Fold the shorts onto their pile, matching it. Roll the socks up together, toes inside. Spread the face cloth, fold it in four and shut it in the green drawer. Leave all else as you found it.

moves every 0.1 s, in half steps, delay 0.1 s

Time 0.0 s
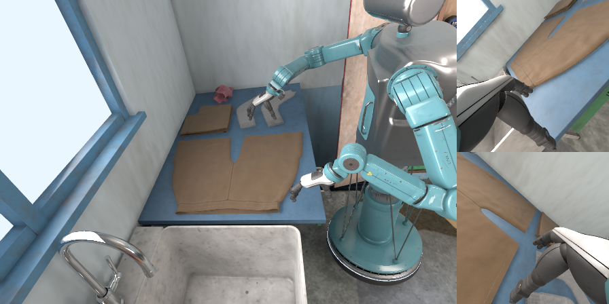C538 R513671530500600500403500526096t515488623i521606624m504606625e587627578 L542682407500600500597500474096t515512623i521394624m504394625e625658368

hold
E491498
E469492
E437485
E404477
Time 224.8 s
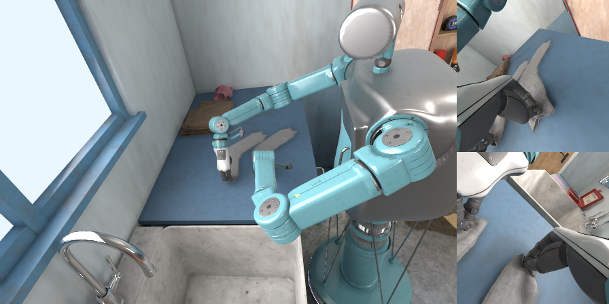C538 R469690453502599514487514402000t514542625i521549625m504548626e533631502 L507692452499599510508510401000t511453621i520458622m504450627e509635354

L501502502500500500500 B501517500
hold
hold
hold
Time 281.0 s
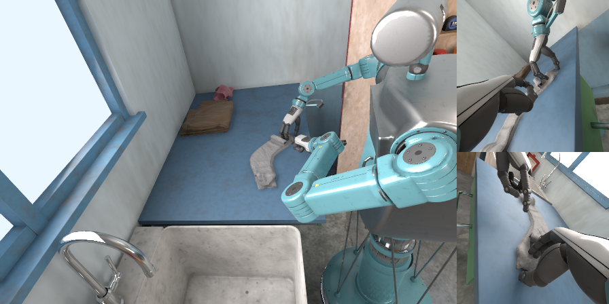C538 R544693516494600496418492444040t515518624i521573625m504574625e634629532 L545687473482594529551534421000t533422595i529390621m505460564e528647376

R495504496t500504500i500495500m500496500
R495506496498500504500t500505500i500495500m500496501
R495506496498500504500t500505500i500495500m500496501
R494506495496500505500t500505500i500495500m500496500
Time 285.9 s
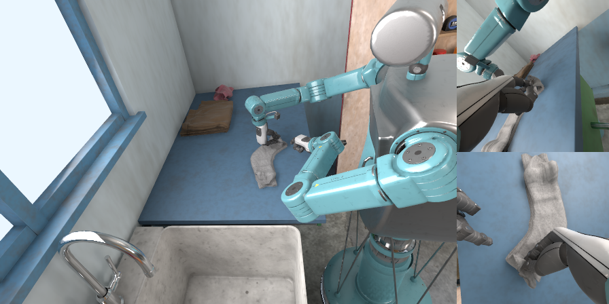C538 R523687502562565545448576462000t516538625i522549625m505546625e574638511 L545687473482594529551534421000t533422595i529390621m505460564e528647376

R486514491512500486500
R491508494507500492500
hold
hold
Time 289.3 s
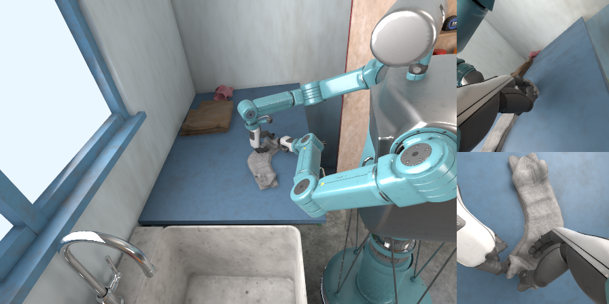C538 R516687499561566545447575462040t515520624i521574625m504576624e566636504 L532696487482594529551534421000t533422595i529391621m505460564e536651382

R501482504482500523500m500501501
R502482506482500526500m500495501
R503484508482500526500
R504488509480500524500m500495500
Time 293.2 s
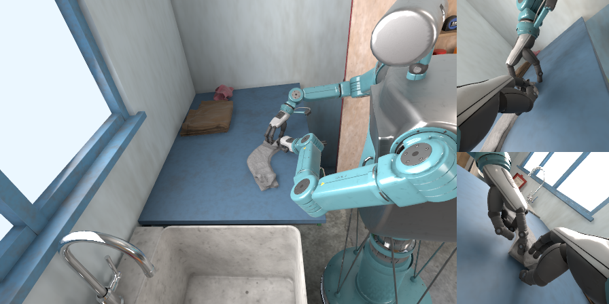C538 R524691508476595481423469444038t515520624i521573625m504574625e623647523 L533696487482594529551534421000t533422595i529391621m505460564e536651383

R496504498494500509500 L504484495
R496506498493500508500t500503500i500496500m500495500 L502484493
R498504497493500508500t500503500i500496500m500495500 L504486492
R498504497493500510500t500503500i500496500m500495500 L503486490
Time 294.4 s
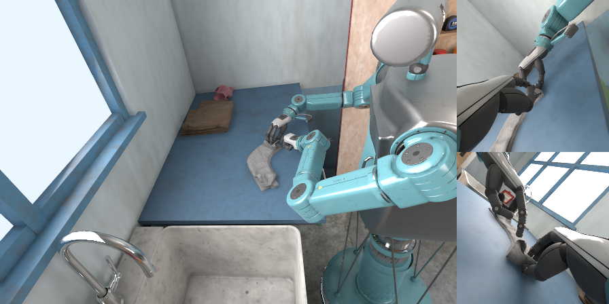C538 R522691506456584468432446451012t516532624i521560626m504558626e624656516 L536689480481594529551535421000t533422595i529391621m505460564e532651377

R495504496t500505500i500494500m500494499 L506498481
Ri500493500m500494500 L506498481499498498500
R499504498t500501500i500492499m500493499 L507498482
Ri500491498m500498499 L505498484
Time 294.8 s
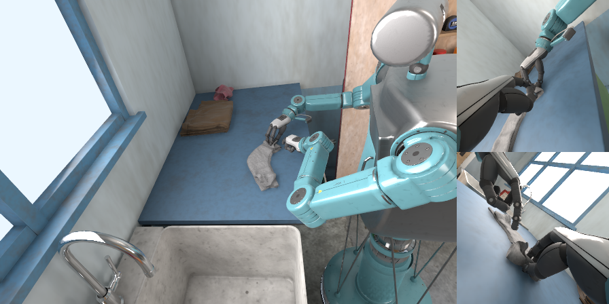C538 R521691505456584468432445451007t516534625i521557627m504554627e623656516 L537688476481594529552534422000t533422595i529391621m505460564e531652374

Rt500511497i499491497m501494497 L505498484
Rt502526490i498482492m501490494 L504500485500498500500
Rt504539482i497474487m501485492
Rt505541478i498472484m501484491 L500500497
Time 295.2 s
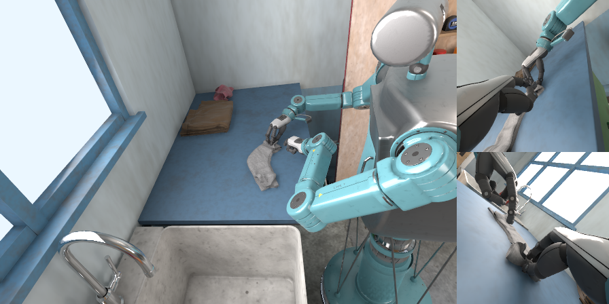C538 R521691505456584468432445451003t516534625i520553626m504552626e623656515 L538687472481594528553534423000t533422595i529391621m505460564e531653372

hold
hold
Ri497472485
hold
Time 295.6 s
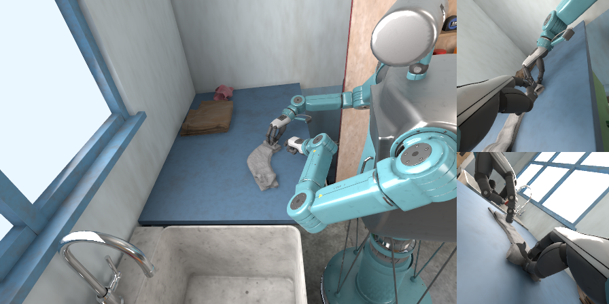C538 R521691505456584468432445451001t516536625i521553626m505551626e623656515 L538687472481594528553534423000t533422595i529391621m505460564e531653371

R499498498504500492500t504540479i497471485
R496490498508500487500 L499500498
R496486498511500485500 L498500497
R495484496513500483500t505541478 L496500495500498500500
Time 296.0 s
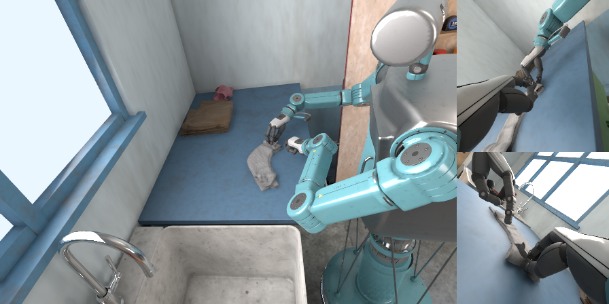C538 R520690505461587471429451449001t516536625i521552626m505551626e623654518 L538687472481594528553534423000t533422595i529391621m505460564e531653371

R494484495513500481500 L495500496
R494482495515500479500 L495500496500498500500
R494482495515498479500 L496500495
R494484495515498479500 L496500495500498500500
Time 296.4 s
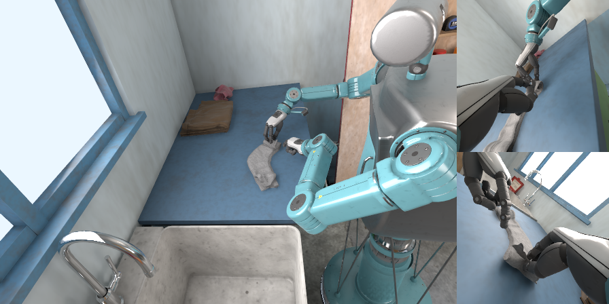C538 R520687504474595481424468444001t516536625i521552626m505551626e620648523 L537687471481594528554534423000t533422595i529391621m505460564e531653371

R491486494516498478500 L496500495
R490486493517498480500 L496500495500498500500
R490488493516498478500 L496500495
R490488493518498477500 L496498495500498500500
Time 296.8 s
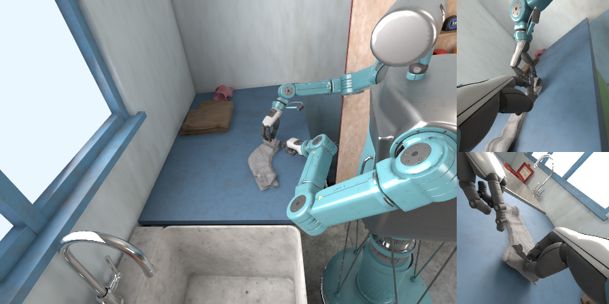C538 R518684503490599492421487440001t516535625i521551626m505550626e613643526 L537687470480594528555534424000t533422595i529391621m505460564e531653370

R489490491518498477500 L496498495
R487492489518498477500 L496500495500498500500
R487494489520498476500 L496500495e494496499
R485496489520498476500 L496498495500498500500
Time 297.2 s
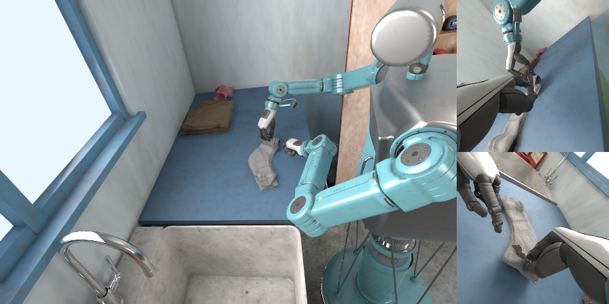C538 R516682502507600505421509439001t516535625i521551626m505550625e602641525 L536687469480594528556534425000t533422595i529391621m505460564e530654369

R485500489520496476500 L495498494
R486502488518496477500 L495500494500498500500
R486502488518496477500 L495500494500496500500
R485502486521496477500 L496500495
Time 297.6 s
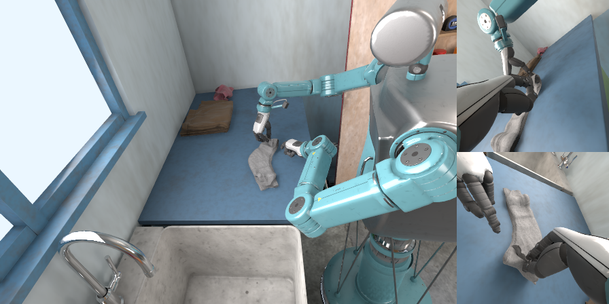C538 R514682500524595519426531440001t516535625i521551626m505550625e589639521 L535687467479594527557534426000t533422595i529391621m505460564e530653368

R485502486521496477500 L495500496
R485504486518498477500 L495498494500498500500
R486506488518498477500 L495498494
R486506488519496479500 L496500495500498500500
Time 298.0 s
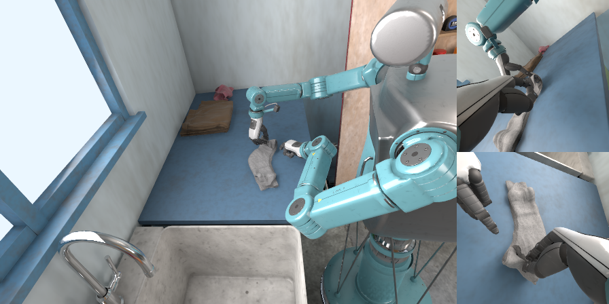C538 R511682498539586533435551444001t516534625i521550626m505550625e576636514 L534687466479594527559534427000t533422595i529391621m505460564e529653367

R486508488519496481500 L496500495
R487510489517496483500 L496498495500498500500
R490512490517496483500 L496498495
R490512490517496483500 L496500495500498500500
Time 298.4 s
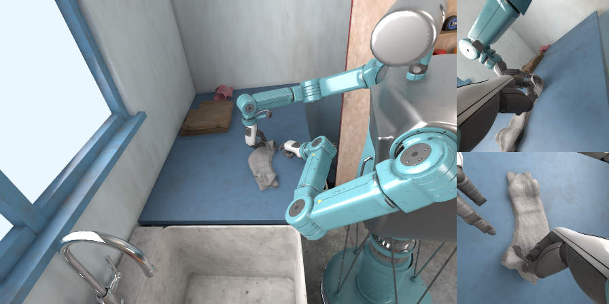C538 R509684496550574545445567450000t516534625i521550625m505549625e566634506 L533686465479594527560534427000t533422595i529391621m505460564e529653366

R490514490515496484500 L496500495
R490514490515496484500 L496500495500498500500
R491516491514496485500 L495500496
R492512493513498488500 L498500497
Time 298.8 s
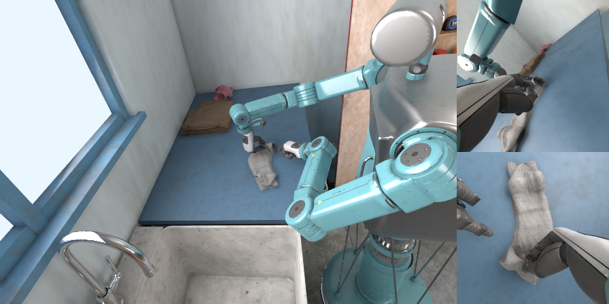C538 R508686494557561554456579458000t516534625i521550625m505549625e558632496 L532686464478594526561534428000t533422595i529391621m505460564e529654366

hold
R499502498 L500500500
hold
hold
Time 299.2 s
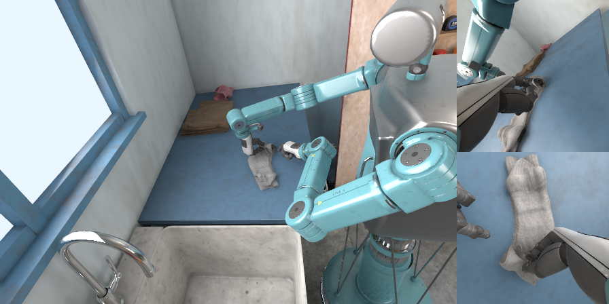C538 R507687494559556557459583461000t516534625i521550625m505549625e555630490 L532686464478594526561534428000t533422595i529391621m505460564e529654365

hold
R499502498502496499500 L489496515500498500500
R496504495502494499500 L479494533500496500500
R494506492500492500500 L475494540500496500500i500499500
R496506491500492500500 L473494542500496500500e500482537
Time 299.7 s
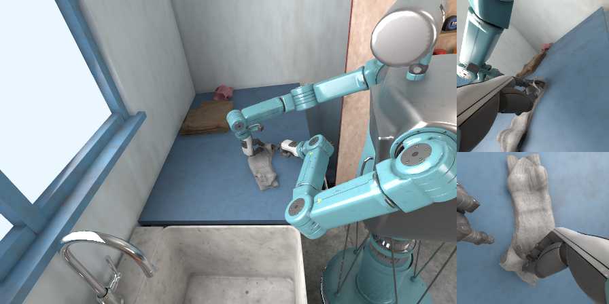C538 R506688493558556559460583461000t516534625i521550625m505549625e554631489 L530686467478594526562534429000t533422595i529391621m505460564e529653368

R497506490500492497500 L472494540500496500500
R496506491500490497500 L475496538500494500500
R495504494502490499500 L479498533
R498502494502490499500 L483498525501496502500
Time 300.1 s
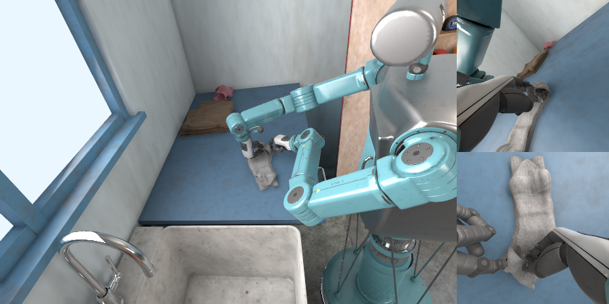C538 R505689492555555563464583458000t516534625i521550625m505549625e554631486 L524685476477594525564534431000t533422595i529390621m505460564e530650376

L486500515501496502500
R500500500500496500500 L491506509
R500500500 L495512506
L496520505
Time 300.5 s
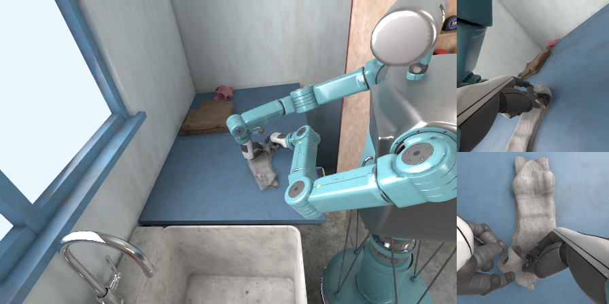C538 R505689491552555566466584457000t516534625i521550625m505549625e554631486 L521685480476594525566534433000t533422595i529390621m505460564e531649379

L497524502
L498526501
L498526501
L498524501
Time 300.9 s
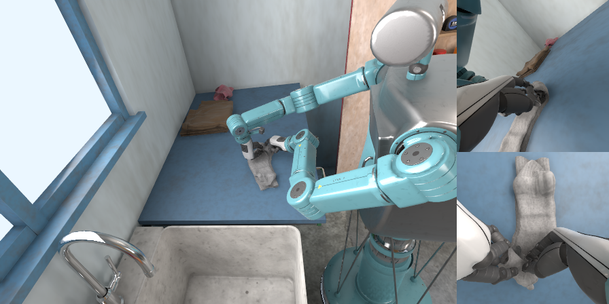C538 R505689491551555566466584457000t516534625i521550625m505549625e554631486 L520690480476594525566534433000t533422595i529390621m505460564e533650380

L499516498
hold
Li500501500
hold
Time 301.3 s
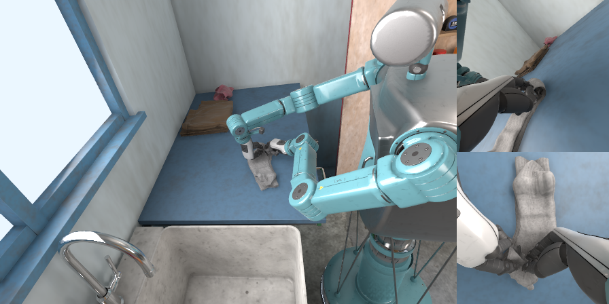C538 R505689491551555566466584457000t516534625i521550625m505549625e554631486 L520693480476594525566534433000t533422595i529390621m505460564e534652379

hold
R499500498498500501500t504542479
R498498497497500502500t502528488i499487493m500498497
R496494495497500502500t500501498i500514502m499518501
R496492495497500502500t499480500i500530501m499529501 Li500501501
R496492495495500504500t498474499i497529500m500525500
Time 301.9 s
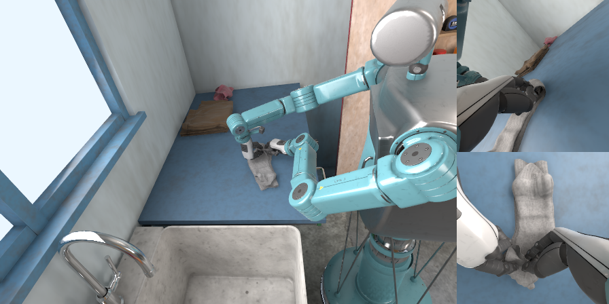C538 R504689490551557565465582455002t517536625i525552626m505554625e554631487 L520693480476594525566534433000t533422595i529390621m505460564e534652379

R495490496494500505500t499474500i497524498m500523499 Li500500501
R496490498489500508500t499489499i498511498m500522499 Li500499500
R496488498484498512500t500497500i499508499m500520499
R500486500479498515500m500515499 Li500500499
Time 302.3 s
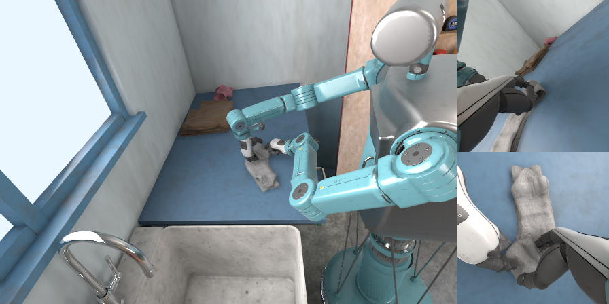C538 R503686489548562562462578451055t515511624i521582625m504579624e555631490 L520693480476594525566534433000t533422595i529390622m505460564e534652379

R500482500476498518500i500501500e528502552
R500478503474498519500i500498500m500503500
R502478506474498519500m500493502
R506480508476498518500m500490502
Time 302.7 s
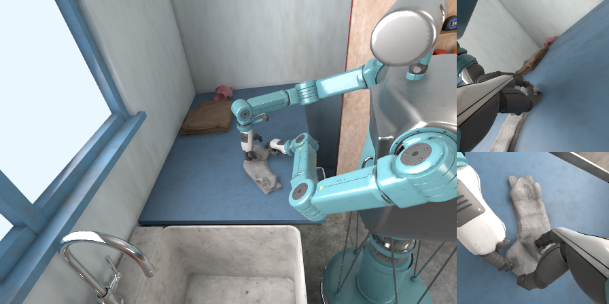C538 R503683489538577551454563438063t515511624i521585625m504593623e561632501 L520693480476594525566534433000t533422595i529390621m505460564e534652379

R508482511475498516500m500490501
R509484513476498515500
R511484515479498515500
R512488516481498514500
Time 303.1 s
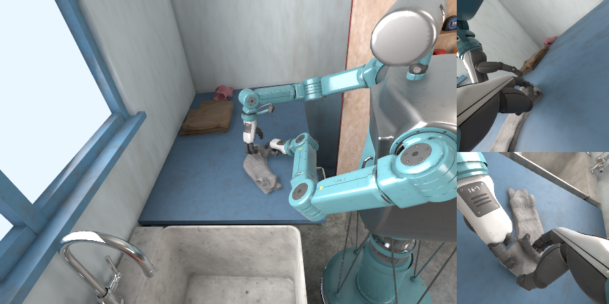C538 R504679491526590536448544427057t515511624i521583625m504583625e569634509 L520693480476594525566534433000t533422595i529390621m505460564e534652379

R511490515484498512500
R506494508490498507500
hold
hold
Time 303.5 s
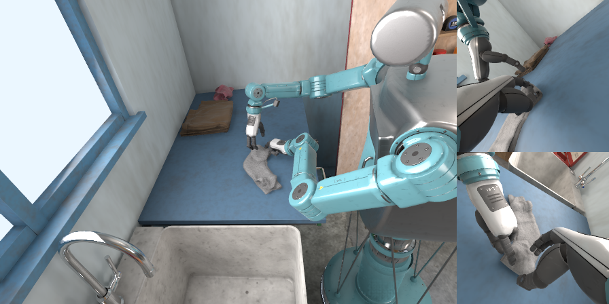C538 R505677493517595526445531422057t515511624i521583625m504582625e576636515 L520693480476594525566534433000t533422595i529390621m505460564e534652379

hold
R502500506492500503500t500502500i500496500m500498500
R504502509484498509500t500504500i500494500m500495500
R505504514482498513500t500504500
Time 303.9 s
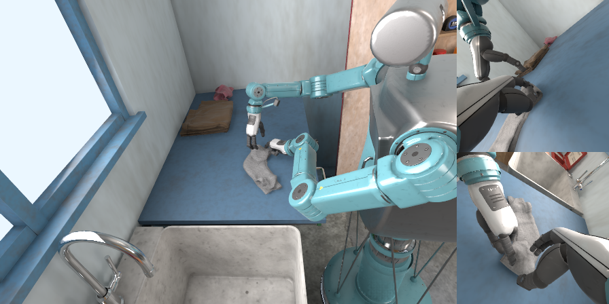C538 R506677493516596522445527421055t515512624i521581625m504582625e577636515 L520693480476594525566534433000t533422595i529390621m505460564e534652379

R507506512481496514500t500504500i501496500m500496500
R508506514478496514500t500503500m500499500
R507508512476498515500t501516498i500490499m500496499
R505512514475498516500t500502500i500499500m500499500
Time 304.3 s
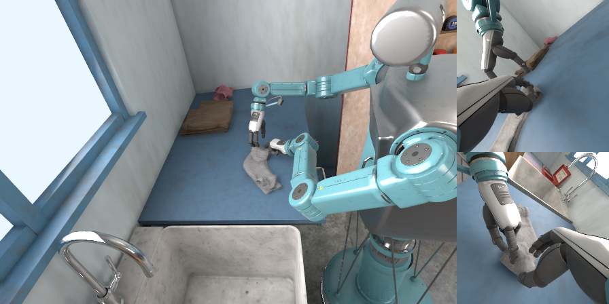C538 R507679496505600507445508417046t515516624i521576625m504577625e583639518 L520693480476594525566534433000t533422595i529390621m505460564e534652379

R505514511475496516500t501513498i499492499m500494499
R505514511475496516500t499494501i500505501m500501501
R504516509475498516500
R503518508475498516500
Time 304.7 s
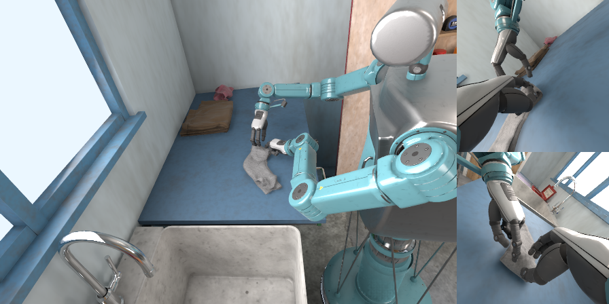C538 R507682497493599487448486416035t516523624i521572625m504574625e590643519 L520693480476594525566534433000t533422595i529390621m505460564e534652379

R502518503478496514500
R501520502487498509500
R500520500495500504500
R500522497
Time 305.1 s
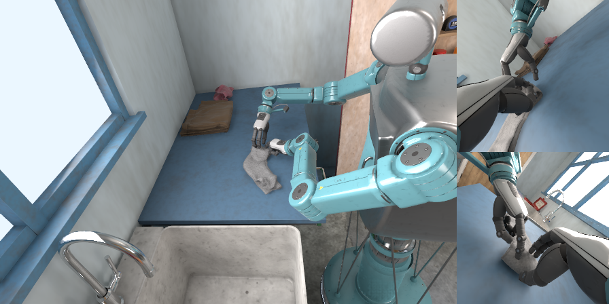C538 R507686498485595474451470418043t515518625i521576625m504576625e592647517 L520693480476594525566534433000t533422595i529390621m505460564e534652379

R498522497
R498522497
R498520497
hold
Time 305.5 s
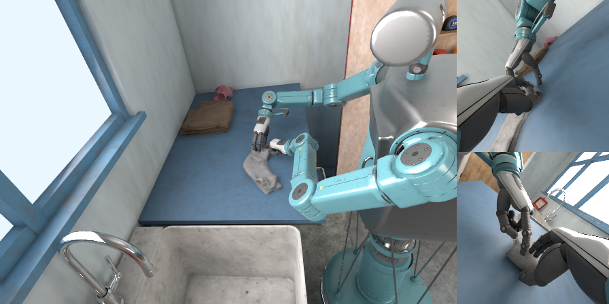C538 R507690497485595474451470418043t515518625i521576625m504576625e592649516 L520693480476594525566534433000t533422595i529390621m505460564e534652379

R499504498
hold
Rt500499500
Rt500504500i500497500m500497500
R500504497497500502500t500506500i500495500m500495500 L502494499e494492502
R499504496495500504500i500495500m500495500 L503486498
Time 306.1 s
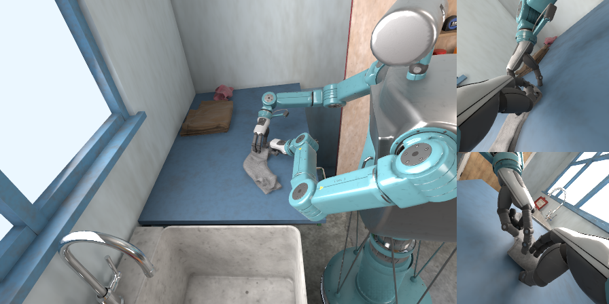C538 R507691497485595474451470418043t515518625i521576625m504576625e591649515 L520693480476594525566534433000t533422595i529390621m505460564e534652379

R498504497492500503500t500505500i500495500m500495500 L505482496
R496504495491500504500t500504500i500495500m500495500 L506484495
R496504495491500504500t500504500i500495500m500495500 L508484494
R498504497492500506500t500504500i500495500m500495500 L507486492
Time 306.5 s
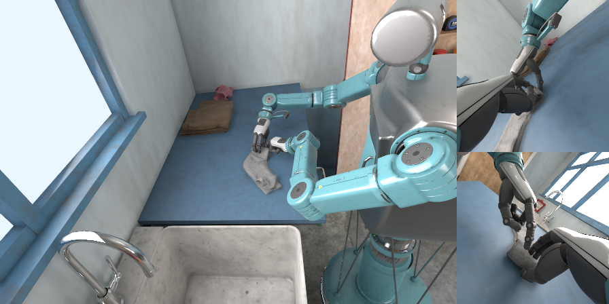C538 R506691496482594470452465420029t515525624i521569625m504569625e591650514 L521690480476594525566534433000t533422595i529390621m505460564e533650379

R498502497490500507500t500504500i500495500m500495500 L509488491
R499502496488500507500t500504500i500495500m500495500 L510492490500498500500
R499502496486500508500t500504500i500494500m500495500 L510496490
R498502497484500509500t500504500i500494500m500495500 L511498487
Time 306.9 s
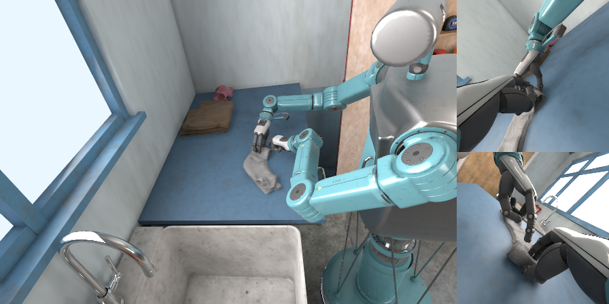C538 R506691495478590463453457423019t515530624i521564626m504563625e591651513 L523687478476594525566534433000t533422595i529390621m505460564e532651378

R498502497486500508500t500504500i500494500m500495500 L511498485500498500500
R496504495489500508500t500505500i500493500m500494500 L511498485
R496504495494500505500t500505500i500493500m500494500 L514498485500498500500
R496504495t500506500i500492499m500494499 L513498483
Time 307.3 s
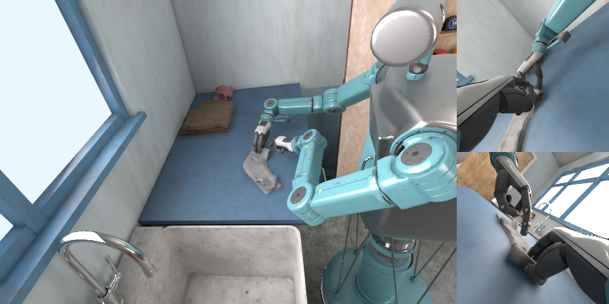C538 R505691494473584454457446428010t515533625i521559626m504559626e590653510 L526687475476594525567535434000t533422595i529390621m505460564e532652376

R497504492t500501500i500490498m500492499 L511500482499498498500
R496504491t500501499i500494498m500492498 L511500482499496498500
Rt500504498i499494498m500496498 L514500482e497502492
Rt501521494i498486495m501493496 L514500482
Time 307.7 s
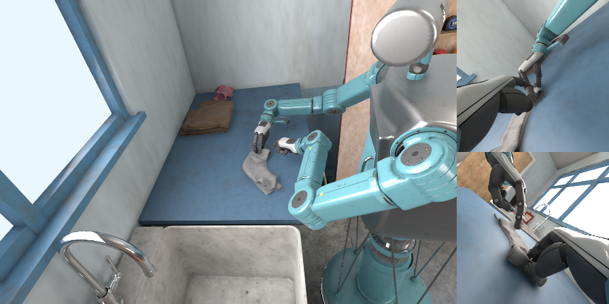C538 R504691493472584453457445428008t515532626i522555627m504555627e590653510 L529686471476594524568534435000t533422595i529390621m505460564e533653374

R499508498t504536486i497478490m501489494 L511498482500498500500
Rt506546477i497472484m501485491 L510500483
L510500483498498501500
Ri496471484 L509500486
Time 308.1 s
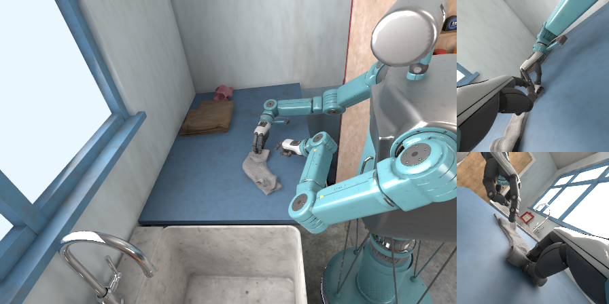C538 R504691492472584453457445428005t515533625i522552626m504555627e590653510 L531686467475594524569534436000t533422595i529390621m505460564e532654371

L506500491
hold
hold
hold
